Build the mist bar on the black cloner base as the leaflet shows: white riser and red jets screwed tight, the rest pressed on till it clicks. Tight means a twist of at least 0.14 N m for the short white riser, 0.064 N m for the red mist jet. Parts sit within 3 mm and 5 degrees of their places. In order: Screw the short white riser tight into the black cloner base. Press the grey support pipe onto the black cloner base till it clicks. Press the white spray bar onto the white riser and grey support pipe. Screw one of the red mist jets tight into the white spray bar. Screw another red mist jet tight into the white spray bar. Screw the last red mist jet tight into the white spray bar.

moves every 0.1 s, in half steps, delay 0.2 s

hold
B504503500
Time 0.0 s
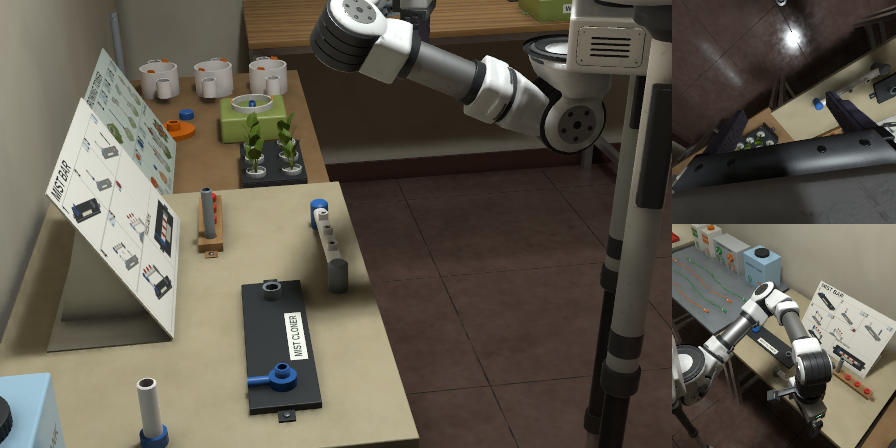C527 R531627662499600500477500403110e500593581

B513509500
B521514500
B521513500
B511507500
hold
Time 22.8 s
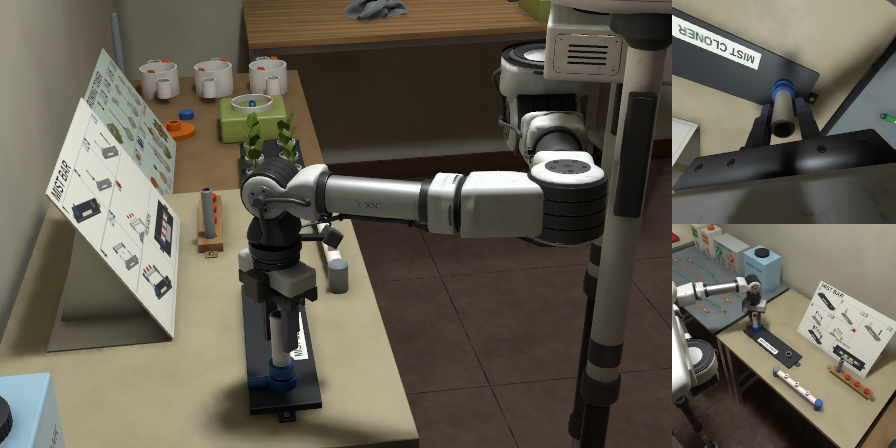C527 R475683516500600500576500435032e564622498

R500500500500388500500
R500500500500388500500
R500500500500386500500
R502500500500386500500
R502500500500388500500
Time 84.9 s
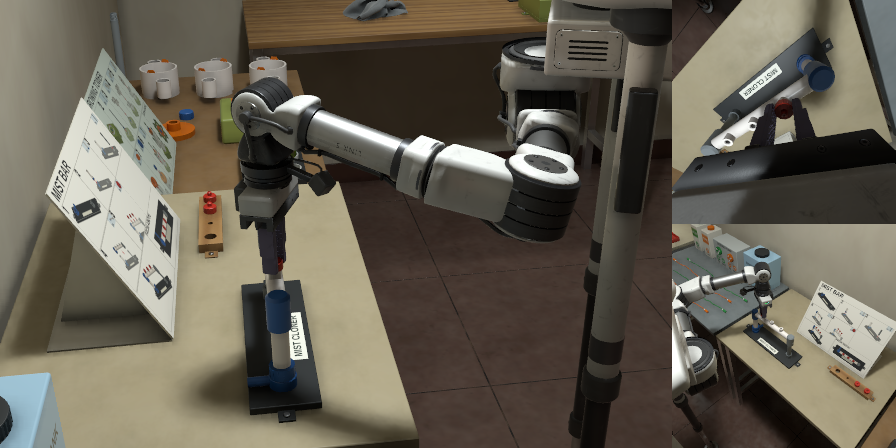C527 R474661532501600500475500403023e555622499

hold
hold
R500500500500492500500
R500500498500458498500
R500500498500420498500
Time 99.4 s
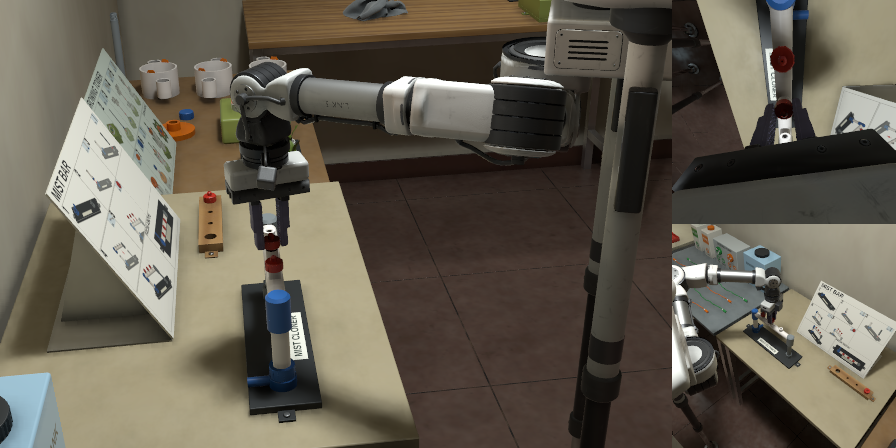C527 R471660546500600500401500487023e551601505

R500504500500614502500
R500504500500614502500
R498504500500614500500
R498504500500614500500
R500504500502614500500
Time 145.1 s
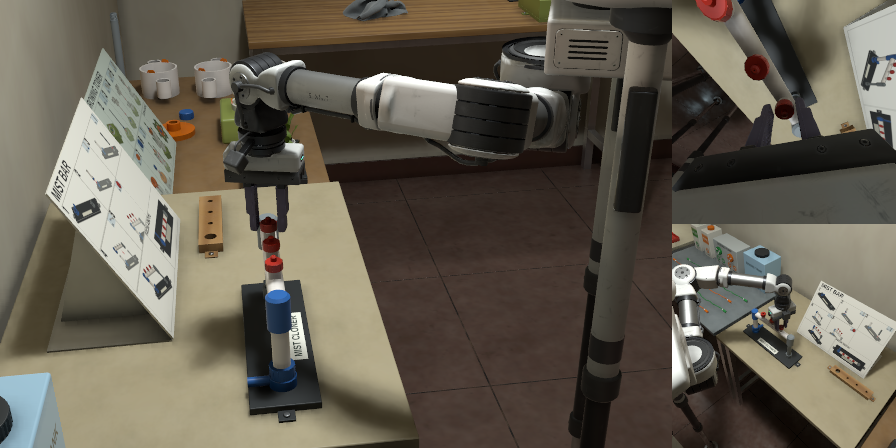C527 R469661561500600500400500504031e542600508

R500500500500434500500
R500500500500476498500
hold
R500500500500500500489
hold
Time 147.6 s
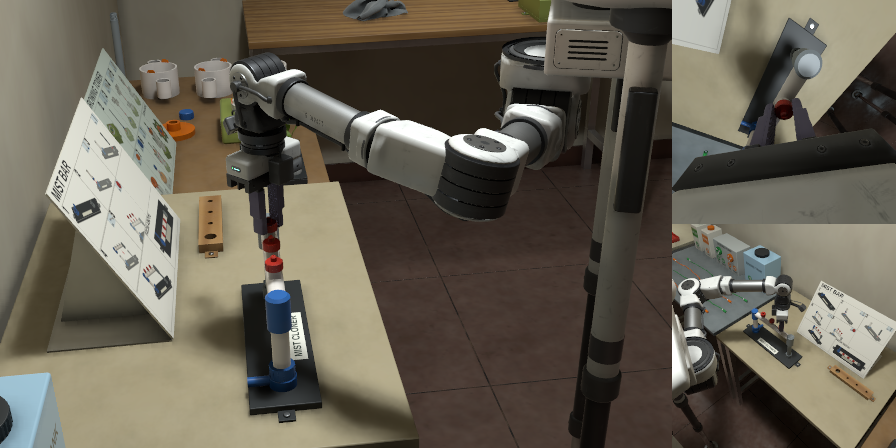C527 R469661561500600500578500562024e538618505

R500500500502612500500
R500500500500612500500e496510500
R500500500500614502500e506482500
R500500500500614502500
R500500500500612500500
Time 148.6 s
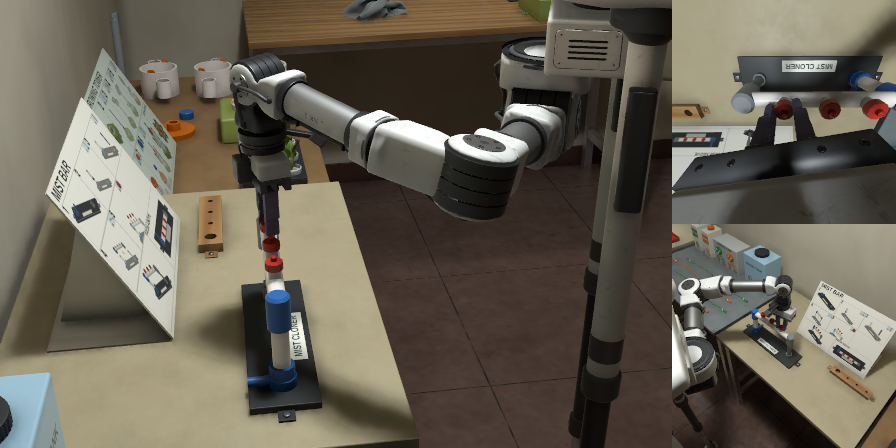C527 R469661561500600500516500401024e538617505

R500500500500604502500
R500500502502566502500
hold
R498500502500504500500
hold
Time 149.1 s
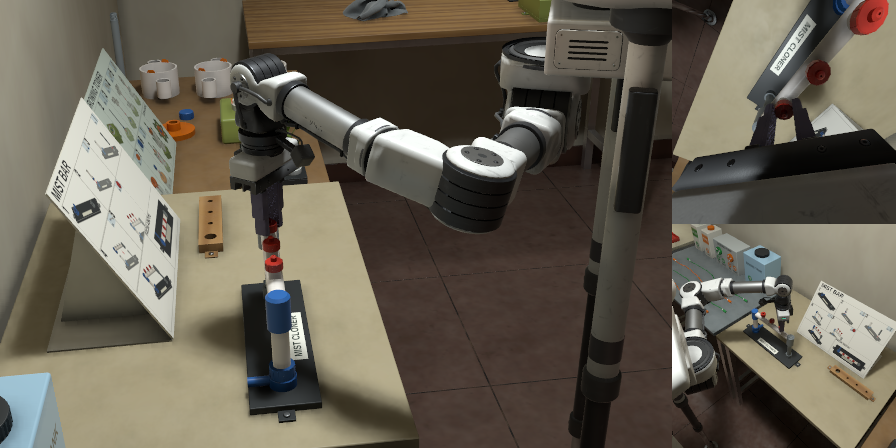C527 R469662561500600500447500415024e537621505

R500500502500500500510
R500500502500500500508
hold
hold
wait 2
R500500498500492500500
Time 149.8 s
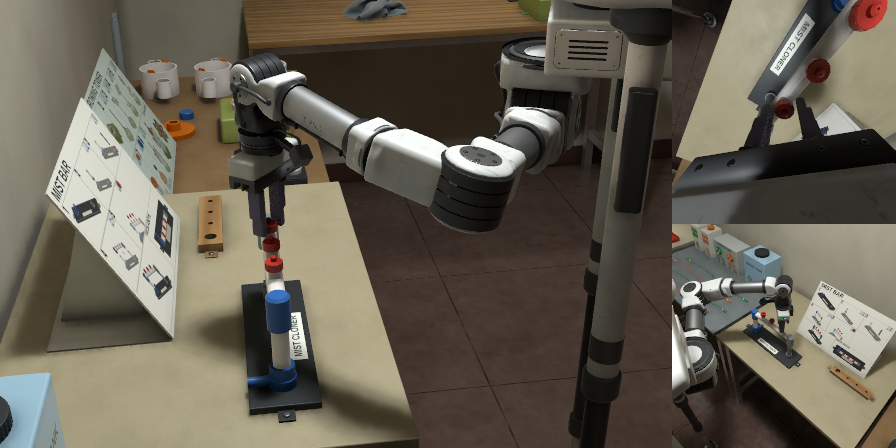C527 R469662562500600499447500415032e537621505

R500500498500458500500
R500500500500420500500
R500500500500402500500e510476498
R500500500500398500500
R500500500500398500500
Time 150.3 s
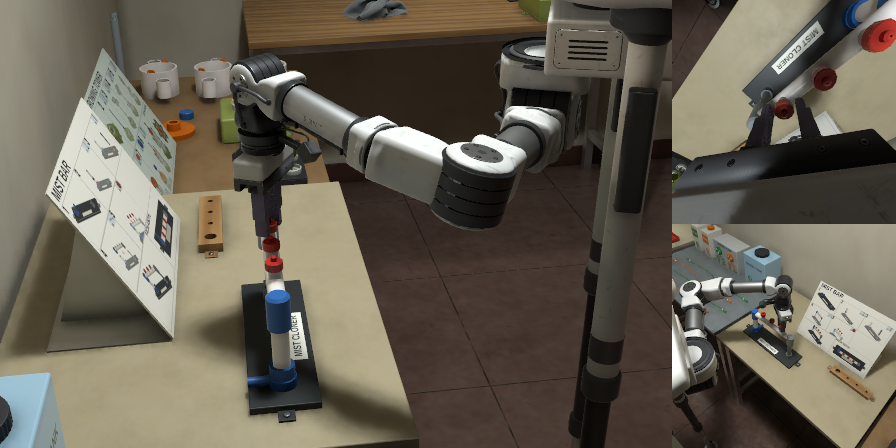C527 R469662561500600500483500401032e538618505

R500500500500398500500
R500500500502398500500
R500500500502398500500
R500500500500398498500
R500500500500398498500
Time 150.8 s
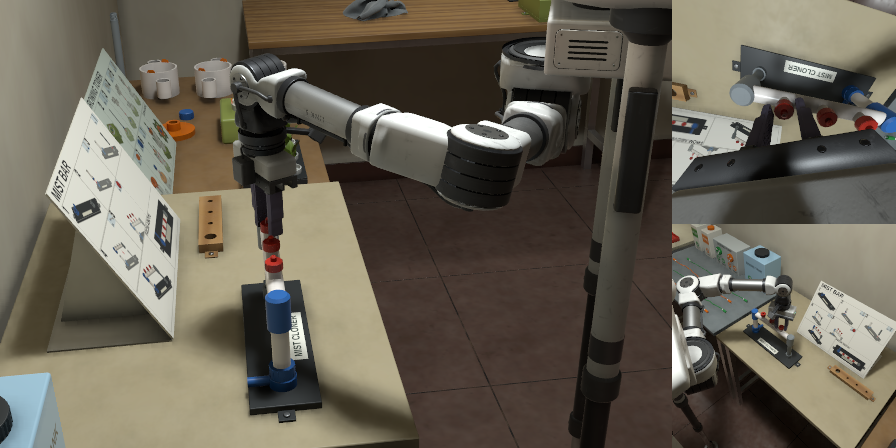C527 R469662561500600500563500422032e539613505

R500500500500398500500
R500500498500406500500
R500498500500440500500
R500500500
hold
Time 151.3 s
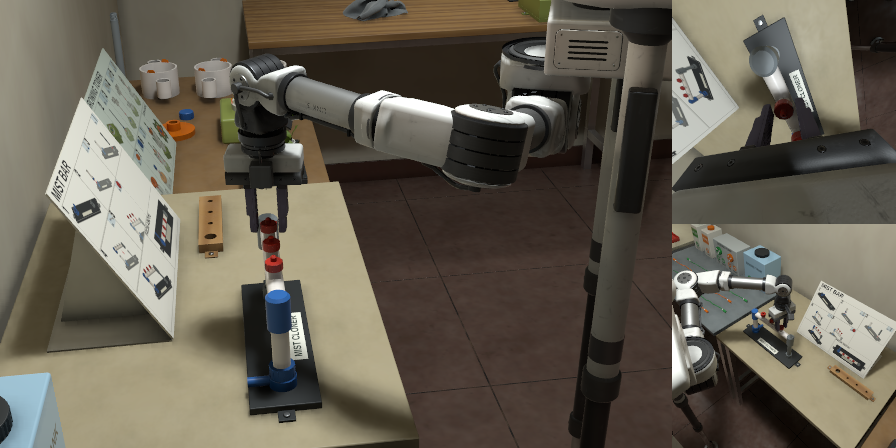C527 R469662561500600500600500503032e540607506

R500500500500500500487
hold
hold
hold
R500500500500506500500
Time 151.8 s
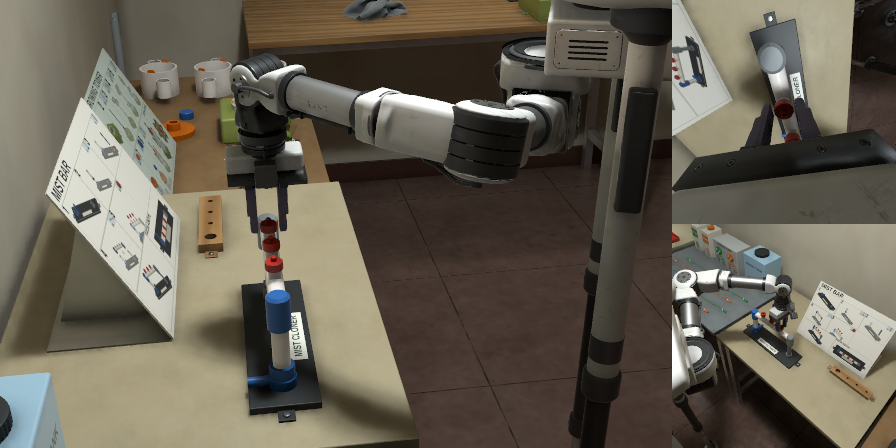C527 R469661561500600500599500513027e541606506

R500500500500538500500
R500500500500574500500
R500500500500590500500
R500500500500592500500
R500500500500592500500
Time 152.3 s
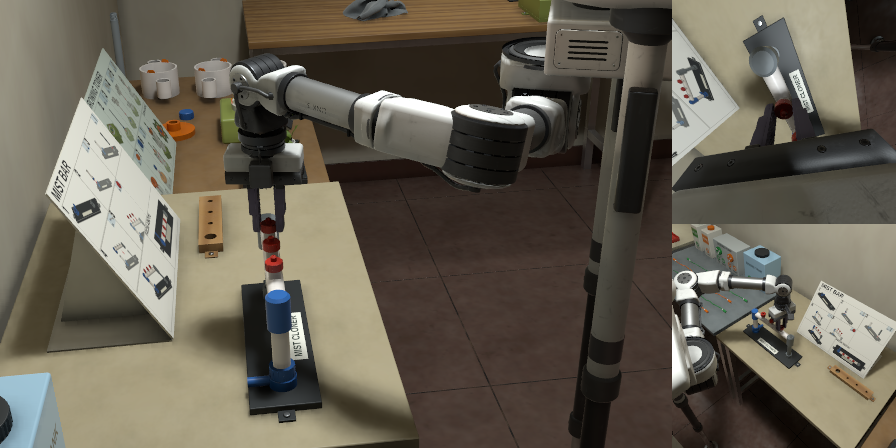C527 R469661561500600500599500486023e540608506

R500500500500592500500
R500500500500592502500
R500500500500592502500
R500500500500582500500
R500500500502572500500
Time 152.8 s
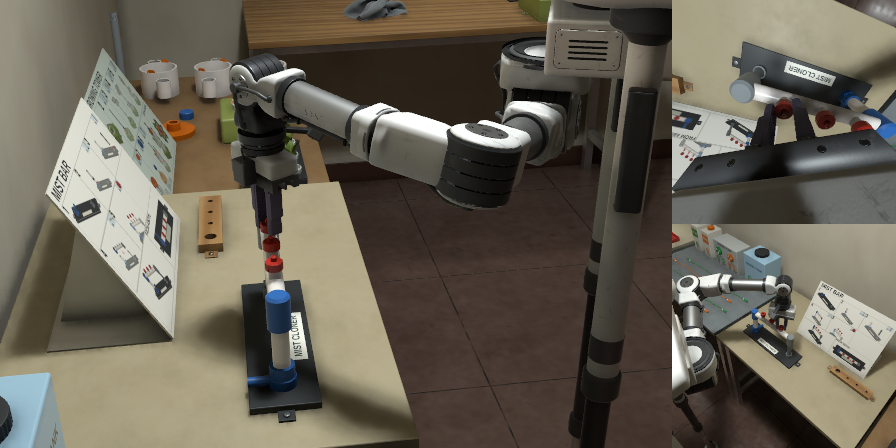C527 R469662561500600500547500412023e538615505

R500500502502568500500
R500500500500562500500
R500500500500540502500
hold
R500500500500504500500
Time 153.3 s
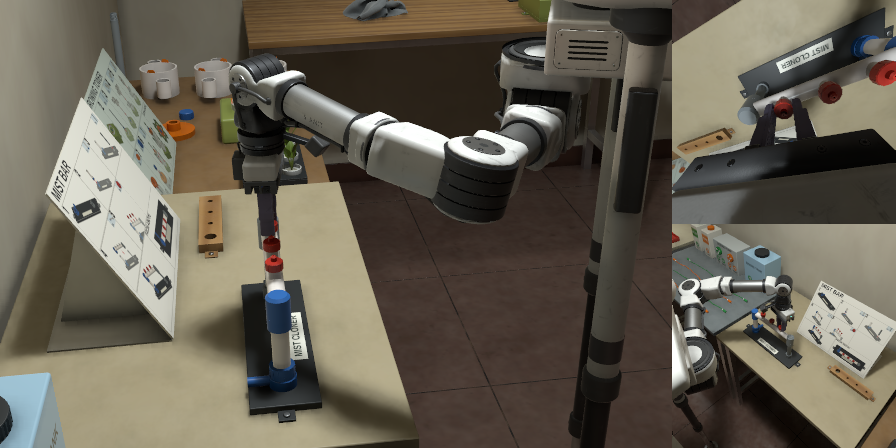C527 R469662561501600500488500401024e538619505

hold
R500500500500502500510
hold
hold
hold
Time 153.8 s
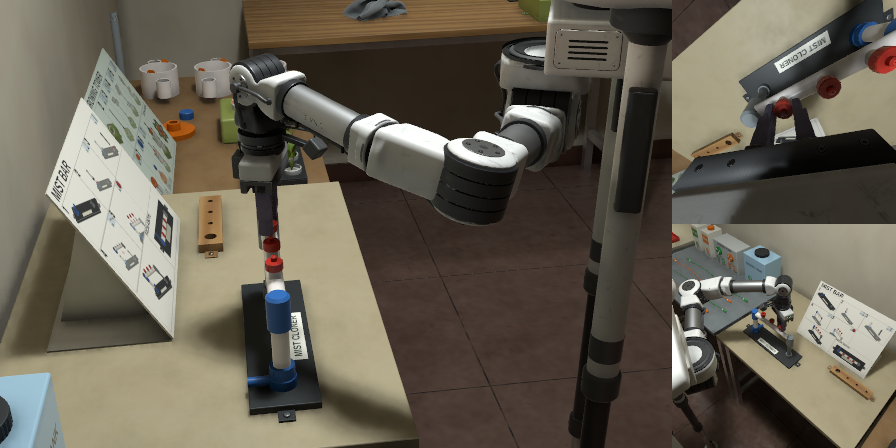C527 R469662561500600500485500401023e538619505

hold
hold
R500488500500500500540
R500472500500500500540
R500446500500500500529e498458508
R500426500e507428512
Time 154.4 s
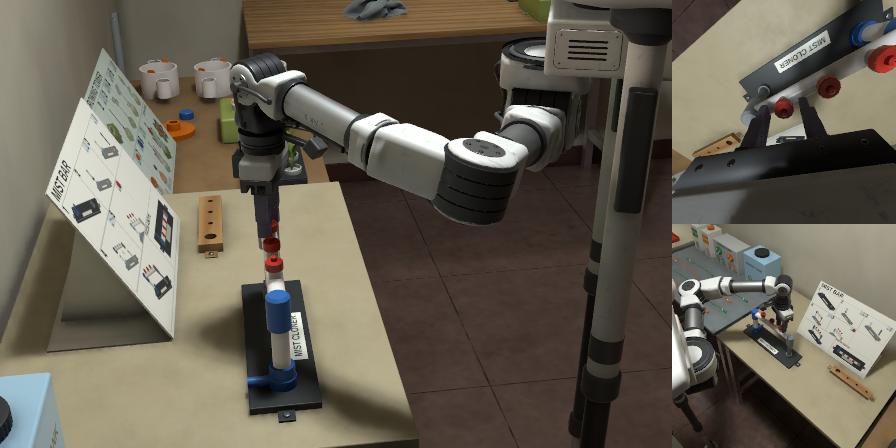C527 R469660561500600500485500401055e538617505

R500416500e505426516
R500420500
R498440500
R498462498
R500482500
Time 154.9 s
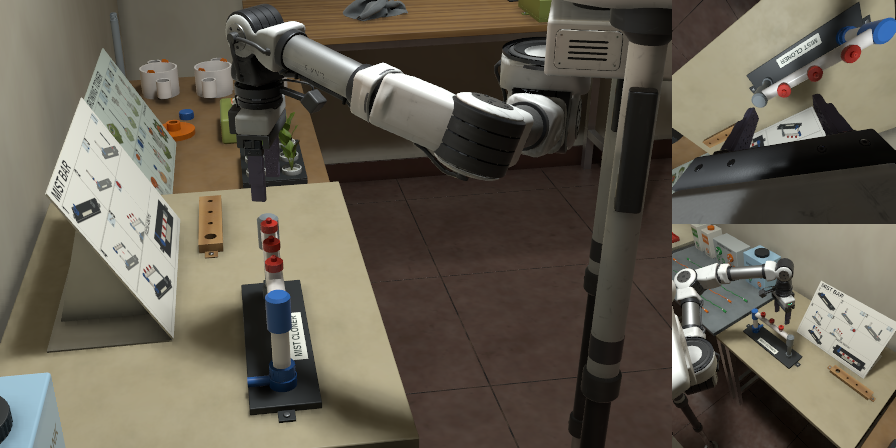C527 R469642562500600500485500401077e539604508

hold
R500500500
hold
hold
hold
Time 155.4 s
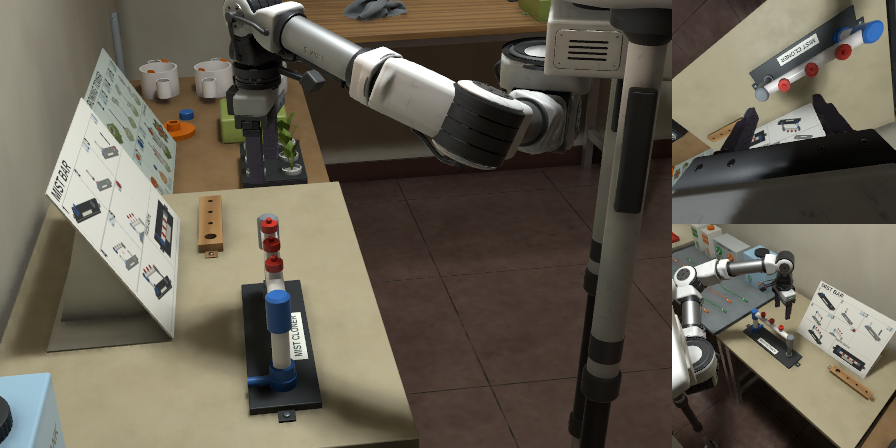C527 R469637562500600500485500401077e538602509

hold
hold
hold
hold
hold
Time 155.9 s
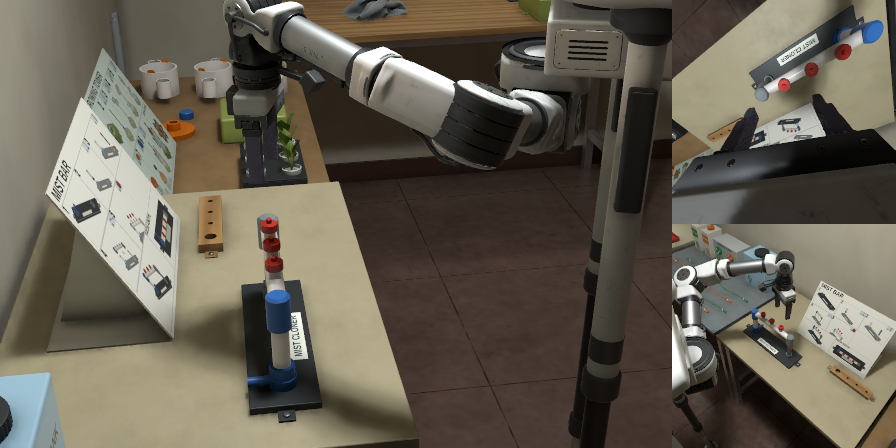C527 R469637562500600500485500401077e538602509

done
